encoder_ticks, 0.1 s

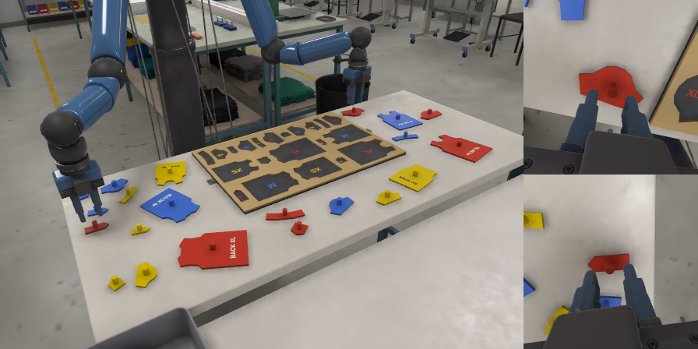R joints 32 35 60 0 -95 -32, 554 -511 53, 0 0 -100, 0 -100 0, 30. L joints 36 13 95 0 -108 -35, 426 469 53, 0 0 -100, 2 -100 0, 30. Torso joints 746. Base. Camera 1441 -561 630, -72 44 -53, 54 84 -4
2412,2449,2730,2048,963,1685,30,2460,2193,3129,2048,819,1647,30,746,0,0,2048

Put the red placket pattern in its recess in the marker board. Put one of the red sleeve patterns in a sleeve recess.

2407,2453,2713,2048,979,1689,30,2456,2192,3121,2049,831,1655,30,746,0,0,2048
